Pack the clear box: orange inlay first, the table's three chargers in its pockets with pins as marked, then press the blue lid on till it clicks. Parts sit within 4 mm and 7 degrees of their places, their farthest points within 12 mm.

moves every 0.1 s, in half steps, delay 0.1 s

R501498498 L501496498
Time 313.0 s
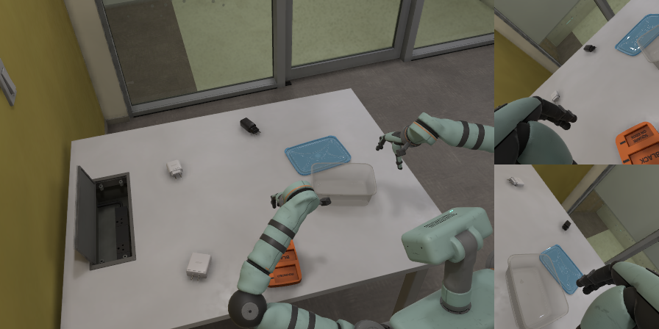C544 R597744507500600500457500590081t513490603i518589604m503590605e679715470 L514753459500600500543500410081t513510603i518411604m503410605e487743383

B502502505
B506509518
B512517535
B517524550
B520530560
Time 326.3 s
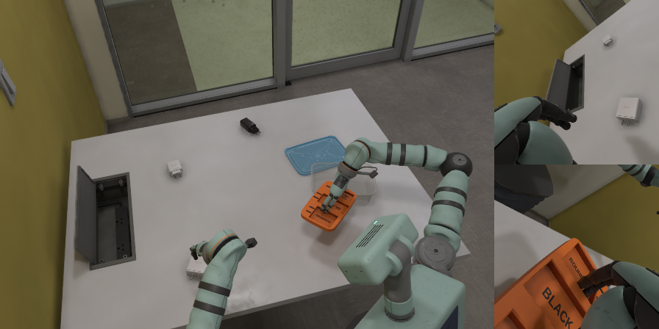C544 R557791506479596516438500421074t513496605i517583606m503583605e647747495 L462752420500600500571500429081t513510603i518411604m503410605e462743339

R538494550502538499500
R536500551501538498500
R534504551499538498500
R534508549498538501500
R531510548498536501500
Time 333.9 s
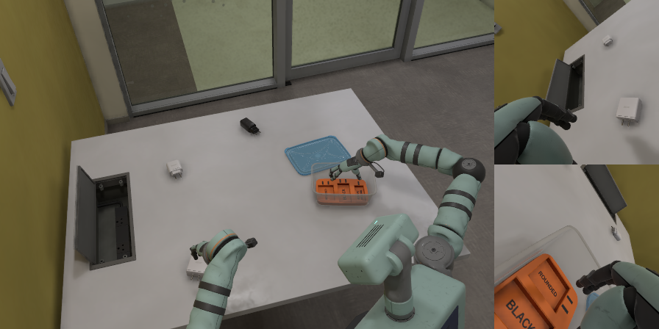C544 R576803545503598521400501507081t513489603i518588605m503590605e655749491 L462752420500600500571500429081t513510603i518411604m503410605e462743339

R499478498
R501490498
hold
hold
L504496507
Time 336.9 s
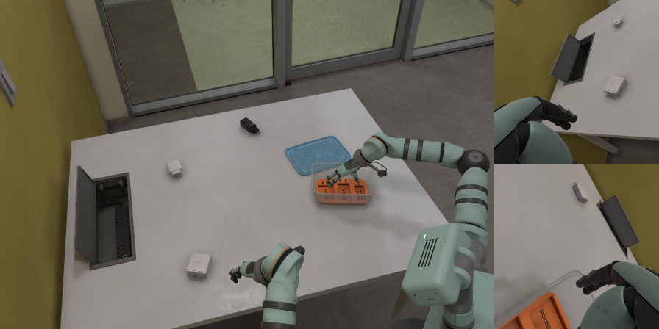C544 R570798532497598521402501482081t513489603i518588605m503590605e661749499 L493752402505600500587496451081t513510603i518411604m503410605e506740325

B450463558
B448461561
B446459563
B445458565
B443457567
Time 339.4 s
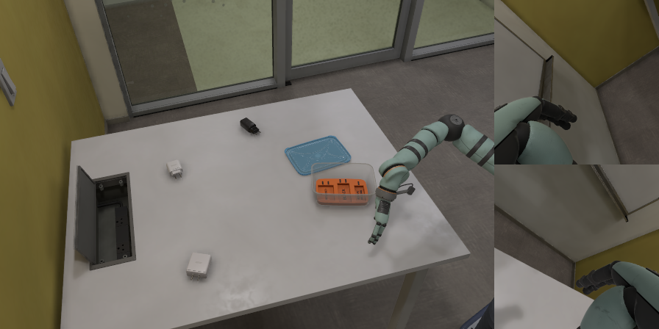C544 R588798479480598507472501404081t513489603i518588605m503590605e657749544 L670752351502600504583496556081t513510603i518411604m503410605e746740328

B486490516
B490493512
B495496507
hold
hold
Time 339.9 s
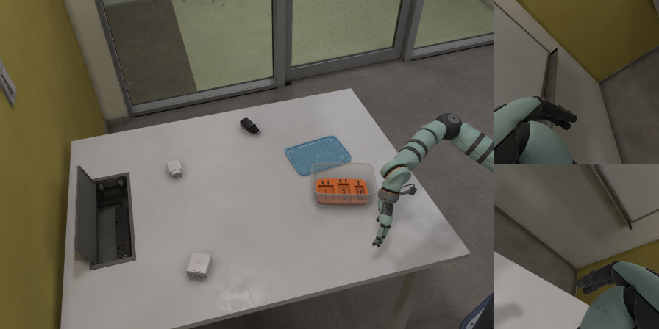C544 R590798477479598506477501403081t513489603i518588605m503590605e656749546 L678752353502600504580496560081t513510603i518411604m503410605e756740336

hold
L504496501
hold
hold
hold
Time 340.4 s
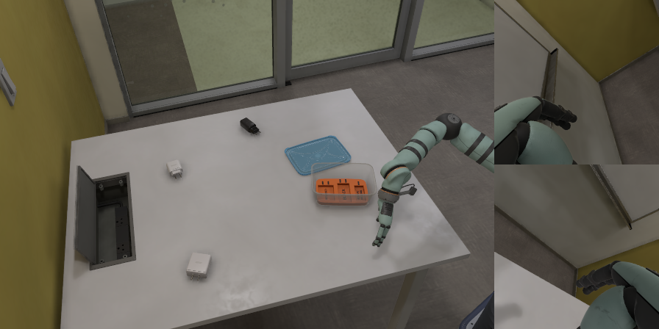C544 R590798477479598506477501403081t513489603i518588605m503590605e656749546 L677752353502600504580496560081t513510603i518411604m503410605e756740336

hold
hold
B499497500
B497494500
B496491501
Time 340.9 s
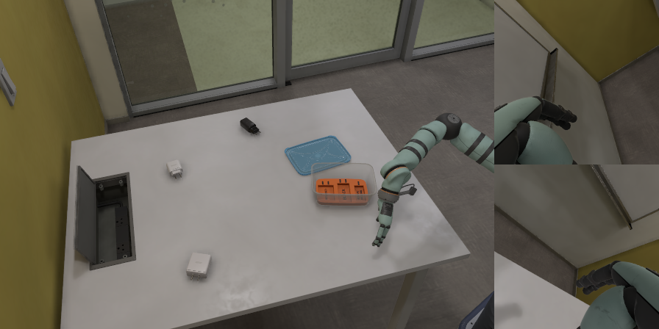C544 R590798477479598506477501403081t513489603i518588605m503590605e656749547 L677752353502600504580496560081t513510603i518411604m503410605e756740336

B494488501
B493484501
B491481501
B490478501
B489476501
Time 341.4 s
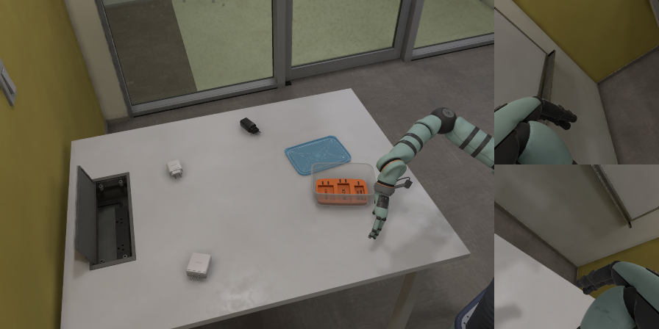C544 R588798487479598506477501403081t513489603i518588605m503590605e654749557 L676752364502600504580496560081t513510603i518411604m503410605e755740347

B488473501
B486469501
B484466501
B483464502
B482461502
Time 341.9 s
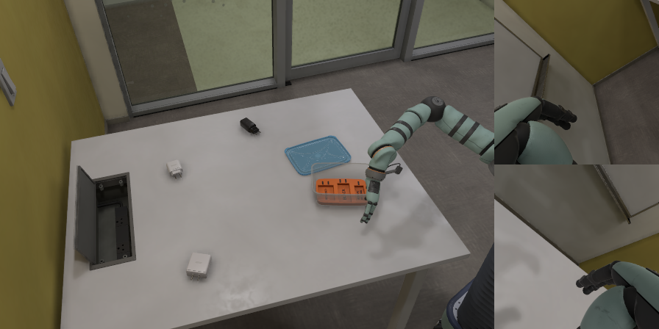C544 R584798503479598506478501403081t513489603i518588605m503590605e650749571 L673752380502600504580496560081t513510603i518411604m503410605e752740361

B481458502
B480456502
B479454502
B478451502
B477449502
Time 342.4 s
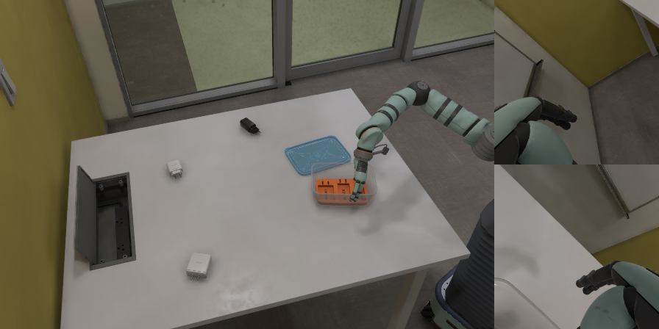C544 R578798530479598506478501402081t513489603i518588605m503590605e643749601 L668752408502600504579496561081t513510603i518411604m503410605e747740392

B475447502
B474445502
B474443503
R502496501 B474441503
B473439503
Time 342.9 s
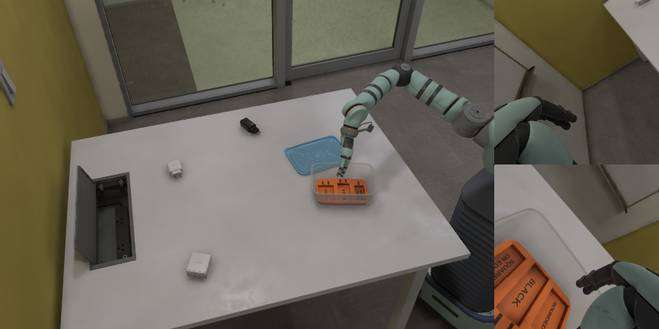C544 R572798558479598505479501402081t513489603i518588605m503590605e637749626 L663752437502600504578496562081t513510603i518411604m503410605e742740418

B472438503
B471437503
B470436503
B470434503
B470433503
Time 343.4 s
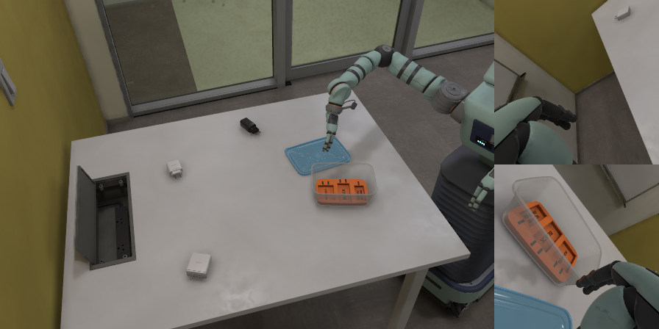C544 R563798593479598505480501402081t513489603i518588605m503590605e628749662 L655752473502600504578496563081t513510603i518411604m503410605e736740455

B469433503
B469432503
B469432503
B469432503
B468431503
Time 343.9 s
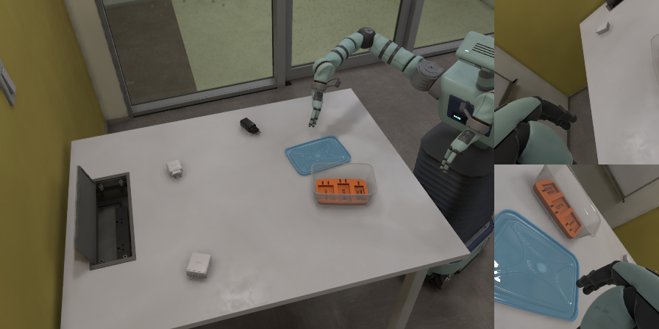C544 R554798631479598505482501402081t513489603i518588605m503590605e617749700 L647752512502600504577496564081t513510603i518411604m503410605e727740495

B468431503
B469431503
B469432503
B469433503
B470433503
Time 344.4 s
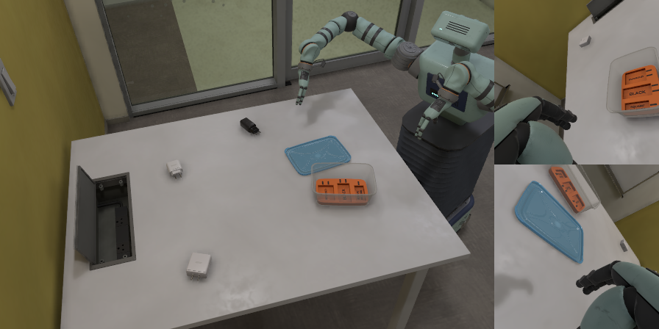C544 R542798674479598505483501401081t513489603i518588605m503590605e604749747 L637752556502600504576496565081t513510603i518411604m503410605e717740543

B470434503
B470434503
B470435503
B471437503
B472438503
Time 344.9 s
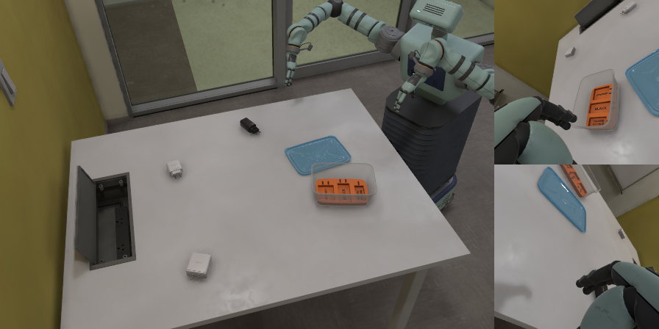C544 R532798710479598504484501401081t513489603i518588605m503590605e593749784 L628752593502600504575496565081t513510603i518411604m503410605e709740581

B472439503
B473441502
B474443502
B475445503
B476446503
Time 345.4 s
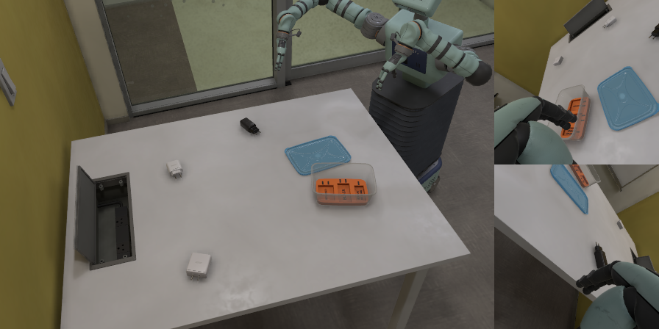C544 R523798742479598504485501401081t513489603i518588605m503590605e583749817 L620752626502600504575496566081t513510603i518411604m503410605e700740616

B476448502
B477451502
B479454502
B480456502
B481458502
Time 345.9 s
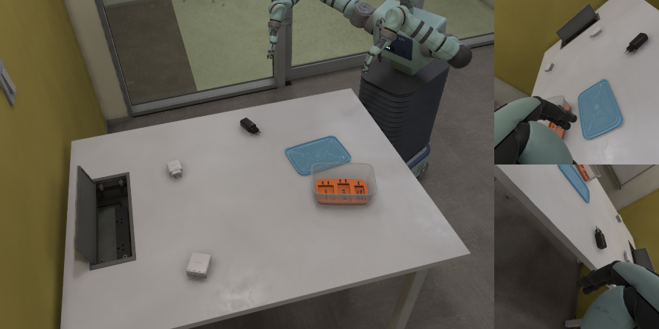C544 R515798767479598504486501401081t513489603i518588605m503590605e576749840 L614752652501600504574496567081t513510603i518411604m503410605e695740639

B482460502
B483463502
B484466502
B486469501
B487472501
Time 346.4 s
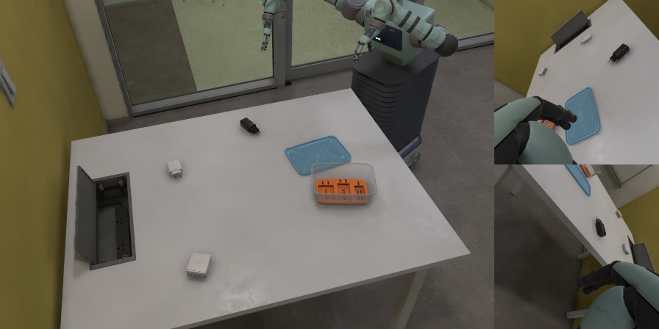C544 R509798787479598504486501401081t513489603i518588605m503590605e569749861 L608752673502600504574496567081t513510603i518411604m503410605e689740661

B489475501
B490478501
B491481501
B493484501
B494487501
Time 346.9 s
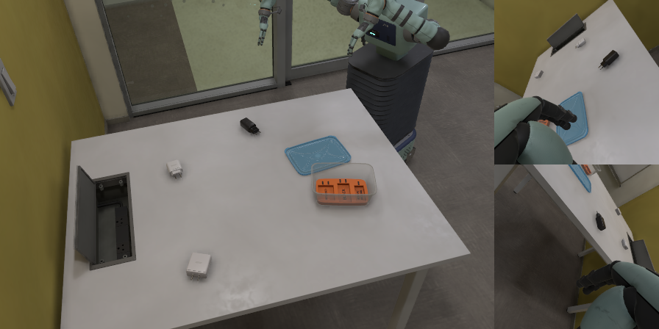C544 R505798800479598504487501401081t513489603i518588605m503590605e564749875 L605752686502600504574496568081t513510603i518411604m503410605e685740675

B495491500
B497494500
hold
hold
hold
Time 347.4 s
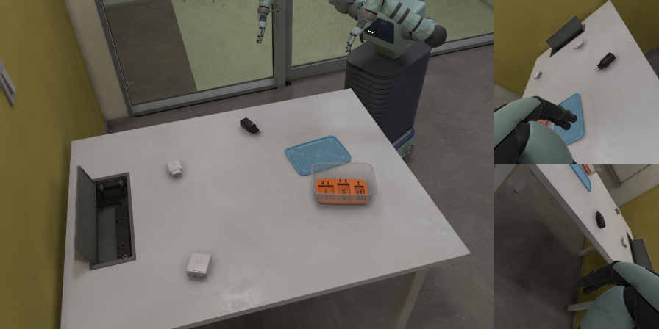C544 R504798804479598504487501401081t513489603i518588605m503590605e563749880 L604752690501600504573496568081t513510603i518411604m503410605e684740680

B501499501
B503496502
B505493504
B508489506
B511485508
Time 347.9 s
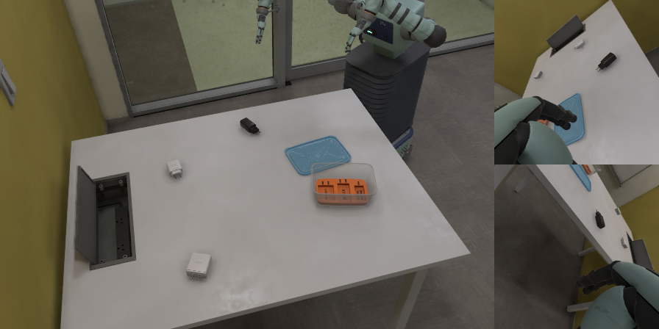C544 R502797802479598504488501401081t513489603i518588605m503590605e560749879 L603752689501600504573496568081t513510603i518411604m503410605e683740681

B514482510
B517479512
B520475514
B522472515
B524469517
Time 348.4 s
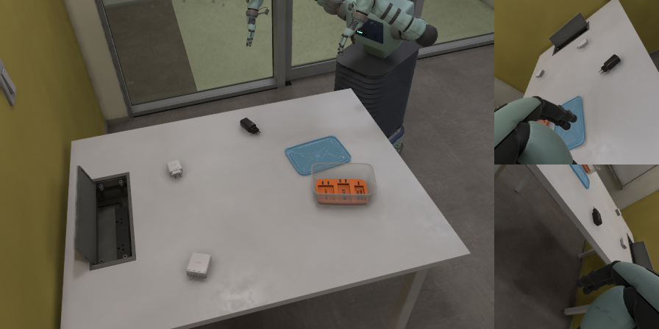C544 R488798797479598503492501400081t513489603i518588605m503590605e544749876 L593752688501600504570496572081t513510603i518411604m503410605e675740683

B527466519
B529463521
B531461522
B533459523
B536456525
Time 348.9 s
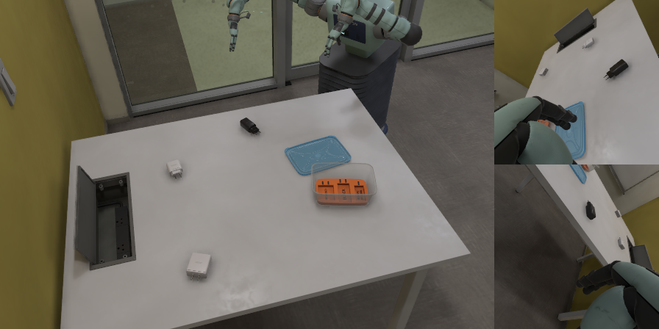C544 R464798786479598501500501400081t513489603i518588605m503590605e516749870 L578752686501600504564496577081t513510603i518411604m503410605e660740687

B538453526
B539451527
B540450529
B542448530
B543447530
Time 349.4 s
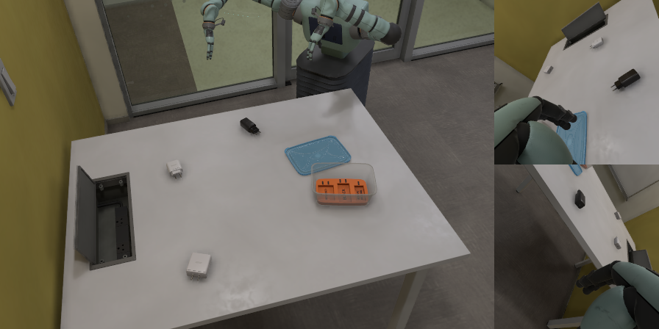C544 R434798768479598499510501401081t513489603i518588605m503590605e477749857 L558752681500600504556496583081t513510603i518411604m503410605e640740690

B544446530
B545444531
B546443532
B547443533
B547442533
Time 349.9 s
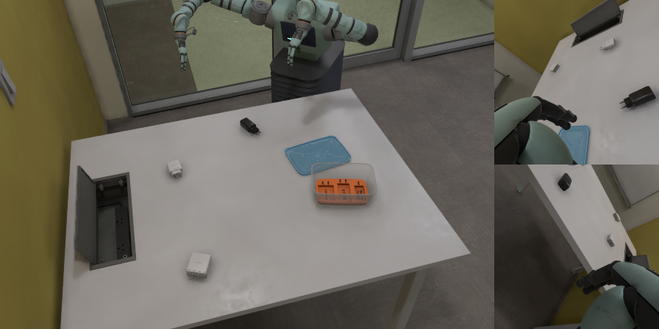C544 R402798744479598496522501403081t513489603i518588605m503590605e435749838 L535752672500600504545496589081t513510603i518411604m503410605e616740692

B547442533
B547443532
B547443532
B546443532
B546443532
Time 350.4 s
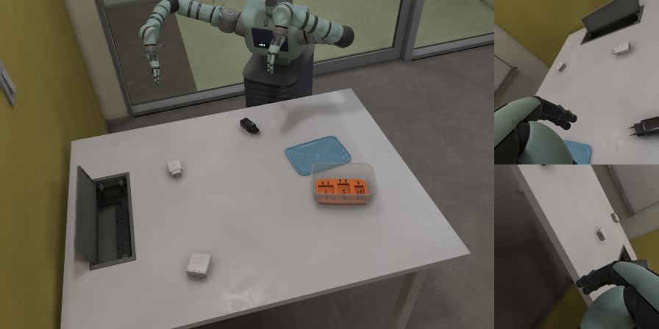C544 R369798712480598493536501407081t513489603i518588605m503590605e384749807 L511752659499600504533496594081t513510603i518411604m503410605e586740689

B545444532
B544446531
B543447530
B542449529
B540450528
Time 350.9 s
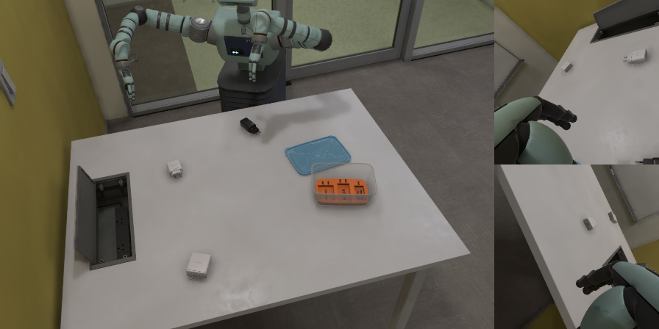C544 R347798684481598491545501411081t513489603i518588605m503590605e355749783 L493752647499600504522496597081t513510603i518411604m503410605e567740685

B539452527
B537454526
B535456525
B533459523
B531461522
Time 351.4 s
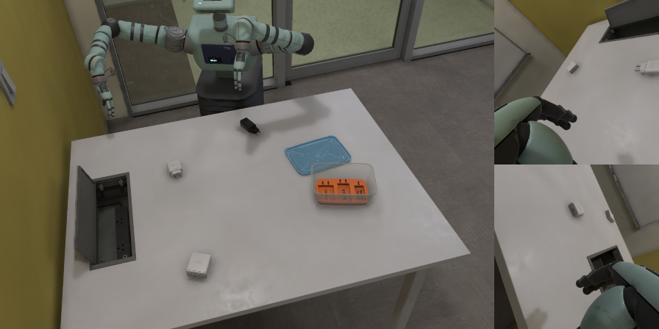C544 R327798653482598489555501416081t513489603i518588605m503590605e322749749 L477752632499600504512496599081t513510603i518411604m503410605e544740678

B529464520
B526467519
B524470517
B521473515
B519476513
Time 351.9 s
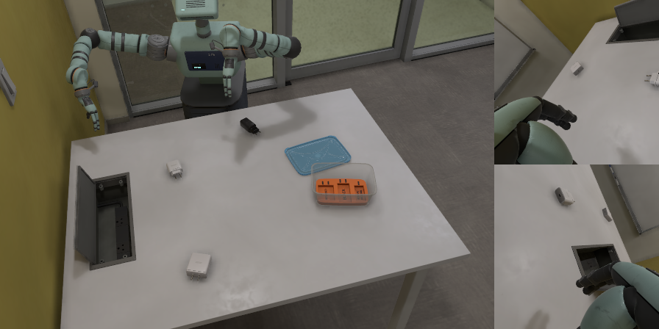C544 R317798634482598488560501420081t513489603i518588605m503590605e308749732 L468752623498600504505496600081t513510603i518411604m503410605e534740673

B516479511
B513483510
B510487508
B508490506
B505493503
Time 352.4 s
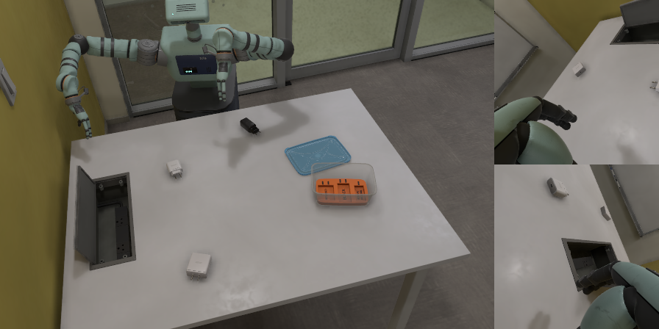C544 R312798623483598487563501422081t513489603i518588605m503590605e298749719 L464752617498600504501496600081t513510603i518411604m503410605e526740670

hold
hold
hold
hold
hold
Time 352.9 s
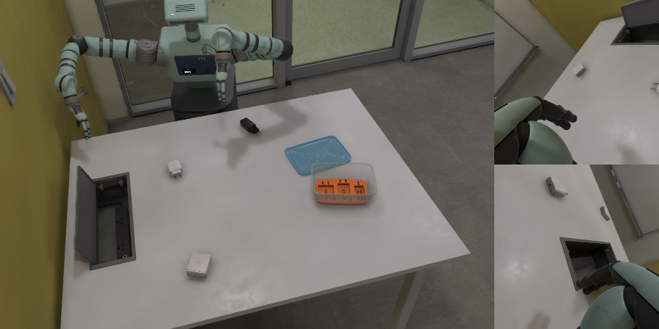C544 R312797622483598487563501423081t513489603i518588605m503590605e296749717 L463752617498600504501496600081t513510603i518411604m503410605e525740669

hold
hold
hold
hold
L490502503496502499500t500496501i500504501m500504500
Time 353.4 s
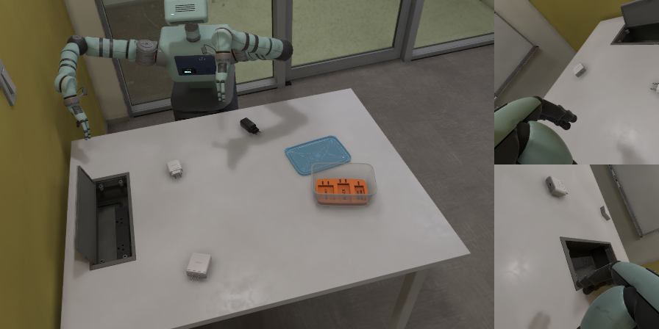C544 R312798622483598487563501423081t513489603i518588605m503590605e296749717 L463752616498600504501496600081t513510603i518411604m503410605e524740669

L474506503491504498500m500505500
L455514501484508496500t500496501i500505501m500505500
L436522502478512493500t500494501i500503501m500501500
L424530501475514492500t500483502i500510502m500504501
L419538500475518492500t500496501i500502500m500502500
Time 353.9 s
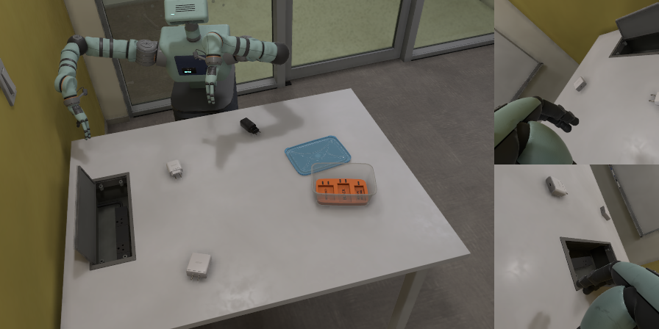C544 R312798622483598487563501423081t513489603i518588605m503590605e296749717 L451756616502599490508510599075t513504605i518417606m504415605e520741665

L421544498475524492500t500488501i500508501m500506500
L430550493479528491500t500504499i500496499m500500499
L442556490483530492500t500507499i500496499m500499500
L453560485489532490500t500510498e477572475
L462560481495532489500
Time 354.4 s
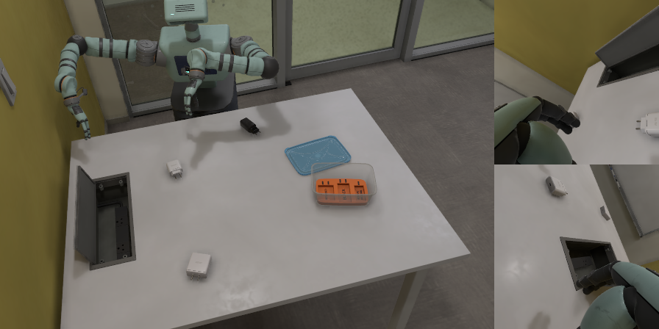C544 R312798622483598487563501423081t513489603i518588605m503590605e296749717 L431771613506595471533526591069t513500606i518419606m504418605e510752657

L467558478499532488500
L468558473501532487500t500501500
L470556471503532489500
L469556469505532486500
L469554469505532486500
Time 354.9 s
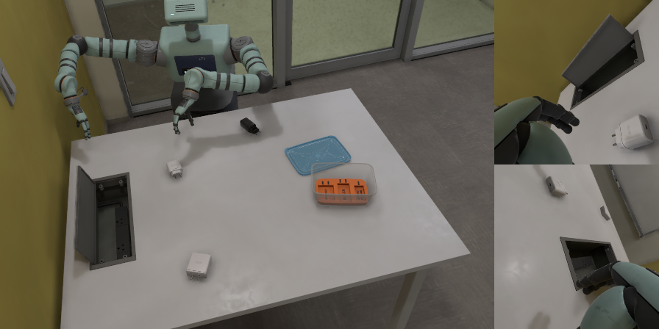C544 R312798622483598487563501423081t513489603i518588605m503590605e296749717 L422787605508595469562519576074t513504605i518418606m504417605e504767653

L469554467505532486500
L469552467507532486500
L468552465507532486500
L470550464507530486500
L473544470507528486500
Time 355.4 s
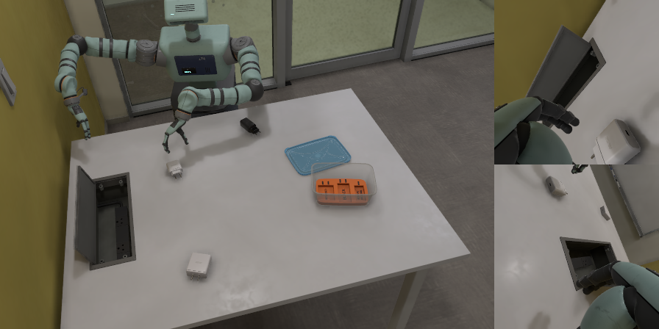C544 R312798622483598487563501423081t513489603i518588605m503590605e296749717 L412803595513595472584504554074t513504605i518418606m504417605e493775651

L476538473505524488500
L483526482504516493500
L491516490503510495500
L497504497499506498500
L501498502
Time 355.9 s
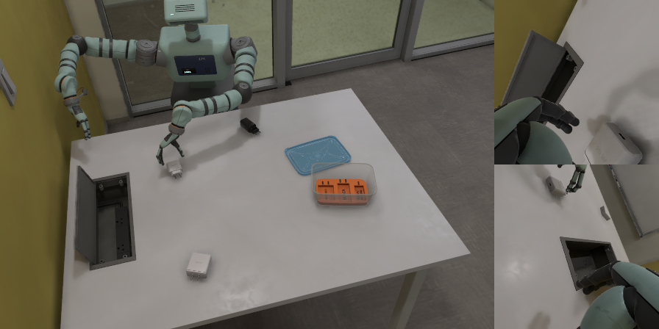C544 R311798622483598487563501423081t513489603i518588605m503590605e296749717 L407812589517595474592494539074t513504605i518418606m504417605e481778651

hold
hold
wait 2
L505494503
L505492503
hold
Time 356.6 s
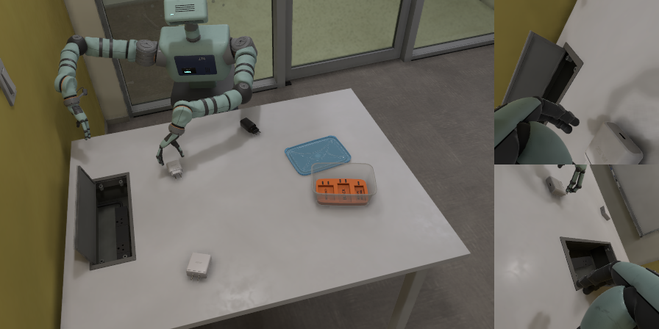C544 R311798622483598487563501423081t513489603i518588605m503590605e296749717 L407812589517595474592495539074t513504605i518418606m504417605e481778651

hold
L501510502
L502524499
L503532497
L505532497
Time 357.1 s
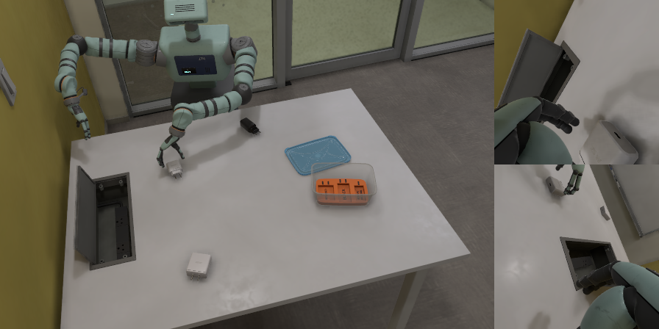C544 R311798622483598487563501423081t513489603i518588605m503590605e296749717 L407816588517595474592494539074t513504605i518418606m504417605e481780651

L506530498
L504524501499500498500
L502512501
hold
hold
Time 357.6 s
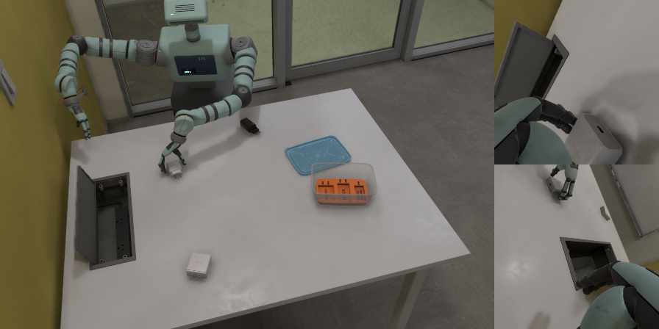C544 R312798622483598487563501423081t513489603i518588605m503590605e296749717 L408822588518595474592494539074t513504605i518418606m504417605e480784651

hold
Lt500496500i500504500m500505500
hold
Lt500496500i500504500m500505500
Lt500496500i500504500m500505500
Lt500496500m500505500
Lt500496500i500504500m500505500
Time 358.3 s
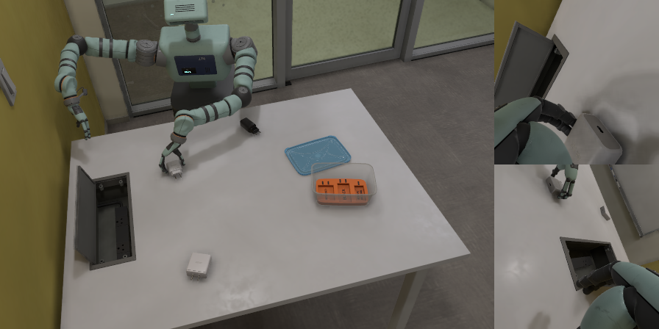C544 R312798622483598487563501423081t513489603i518588605m503590605e296749717 L408822588518595474592494539063t513499605i518423606m504423605e480784651

Lt500496500i500504500m500505500
Lt500496500m500505500
Li500504500m500505500
Lt500501500i500504500m500500499
Li500504500m500499500
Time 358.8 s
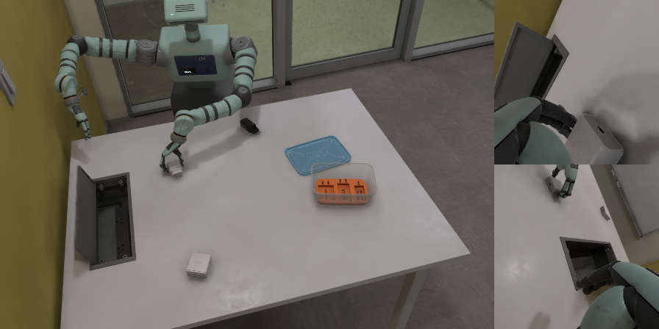C544 R312798622483598487563501423081t513489603i518588605m503590605e296749717 L408822588518595474592494539053t513495605i518429606m504430606e480784651

Lt500496500i500501500m500502500
Lt500486500i500505500m500505500
Lt501478498i500510499m500508499
Lt501478498i500512499
Lt501479497i500513498m500509498
Li499514498
hold
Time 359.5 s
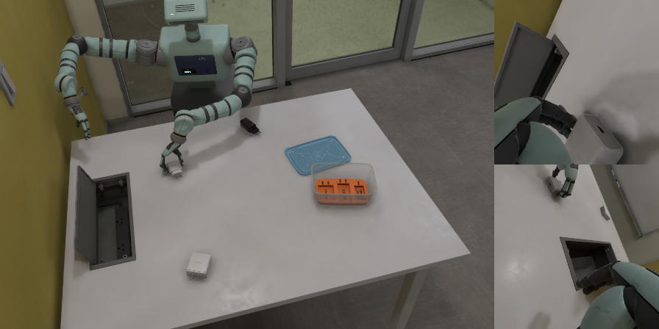C544 R312798622483598487563501423081t513489603i518588605m503590605e296749717 L408822588518595474592494539050t513493605i518430605m504430605e480784651

Li499513498
R511496501501498502500t500509502i500494501m500494500 L503490503
R523498502501494504500i500488501m500489500 L503476503
R544500501502488506500t500508501i500489500m500489500 L507456502
R568500501501480510500t500504500m500496500 L513436503501498502500
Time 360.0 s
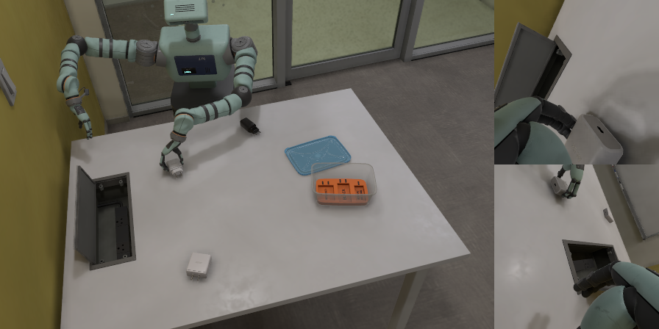C544 R315798622481597487566503425071t513496605i517578607m503582605e296749716 L408819588518595474592494539050t513494605i517431605m503431605e480783651

R587502502501474512500t500503500i500500499m500495500 L536434505
R602504502504470514500t500503500i500501500m500497500 L571446504499496502500
R608504501504470514500t499500500i500499500m501500500 L594458504499496504500
R610504502502468514500t500507500i500494500m500499499 L602466504502494506500
R609504505501468512500t500501500i500499500m500499500e526494440 L602470504501494504500
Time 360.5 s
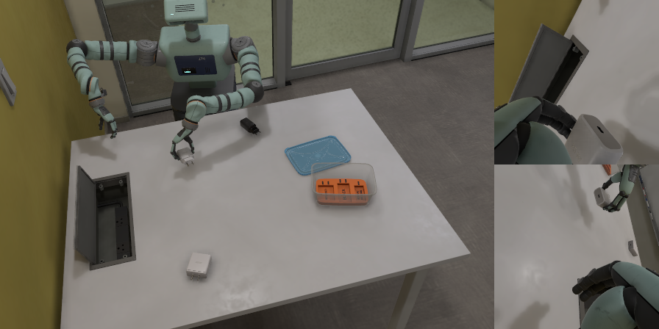C544 R340800621473595484582513444063t513500605i517575605m504577605e299748707 L424805588516595474591497542050t513494605i517431605m503431605e493777651

R605504508501468510500t500504500i500498500m500498500 L600472505499494504500
R606504510500468508500t500500499i500503500m500499500 L603470506499494504500e579490525
R606506510500468506500 L605472506501494504500
R606506511500468506500t500499500 L603470506501496504500
R607506513499468504500 L602472504501496504500
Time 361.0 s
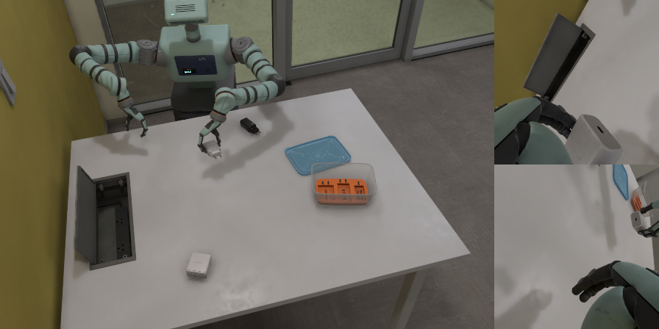C544 R372802623471592474594523474059t513504604i517575605m503575605e309747687 L454797589513596474588501547050t513494605i517431605m503431605e520775659

R605506514499468502500 L602472504499494504500
R603506516498468501500e554502438 L600470505499494504500
R602506519498468501500e554500447 L599470505501494504500
R601506521498468499500e559506447 L600470505501494504500
R599508524498470494500e558512452 L594472504499494504500t500478498i500512499
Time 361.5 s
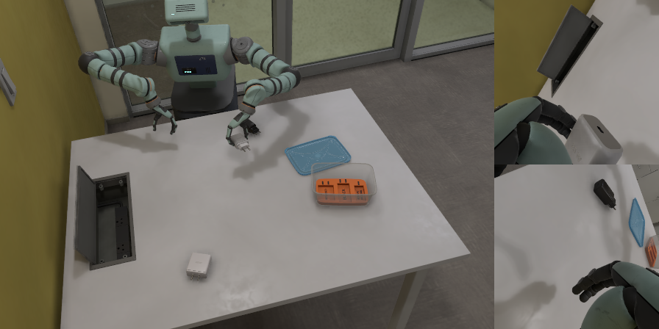C544 R398805626477591466597525500060t513503605i517575605m503575605e321747674 L479791590510596474586505551050t513494605i517431605m503431605e533773668

R600508526500472494500 L584476505
R600504526500472494500 L565478504501496502500
R598504526500474494500 L546484502501496502500
R596504529500476492500 L526488504
R597504531502476491500
